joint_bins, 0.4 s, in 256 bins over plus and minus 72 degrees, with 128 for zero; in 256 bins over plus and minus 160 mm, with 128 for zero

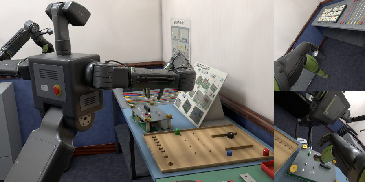R joints 80 45 -75 85 134 -110 -91, 376 -199 172, -25 8 -96, -79 56 25, 38, tips 15 20 125, 24 73 126, 6 73 125, -10 40 66, -21 39 59. L joints 108 104 -64 117 86 -99 29, 300 501 321, -1 0 -100, -94 -35 1, 96, tips 15 12 123, 21 -106 124, 4 -106 125, -13 -107 122, -28 -104 102. Torso joints 358. Base. Camera -821 -1066 579, 75 61 -25, 62 -78 -5

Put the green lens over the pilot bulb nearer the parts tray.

128 134 128 132 125 129 126 89 128 131 128 128 125 128 128 127 128 128 129 128 128 128 127 128 129 127 128 128 129 128 255 128 128 128 128 128 128 128 128 128 128 128 128 128 128 128 130 128 128 128
